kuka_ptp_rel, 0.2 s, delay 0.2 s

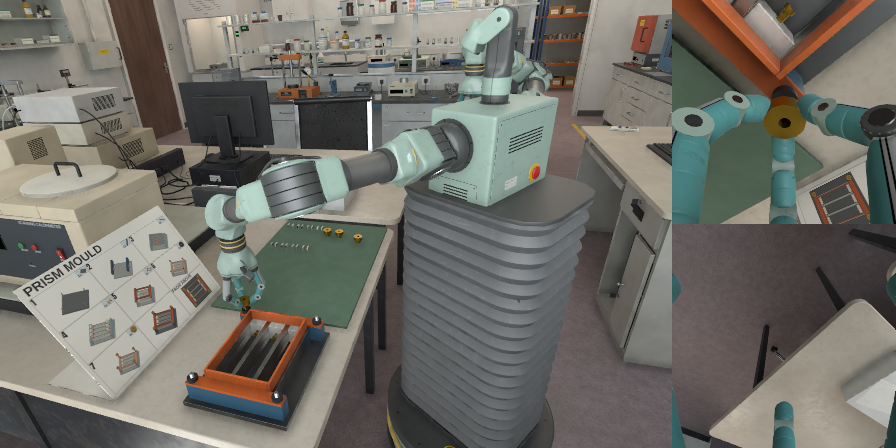R joints 107 66 -65 134 -114 147 153, 285 -300 373, 0 0 -100, 72 70 0, 142, tips 0 -82 147, 71 41 147, -71 41 147. L joints 49 99 -73 99 -109 77 91, 279 608 95, -1 0 -100, -38 93 0, 21, tips 0 19 145, 15 -10 146, -15 -10 146. Torso joints 350. Base. Camera -518 907 692, 72 -54 -44, -62 -78 -6

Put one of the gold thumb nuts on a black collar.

L: PTP_REL {A1 -2.17, A2 0.15, A3 1.67, A4 0.29, A5 -0.10, A6 -0.72, A7 -24.75}
L: GRIP(20.8)
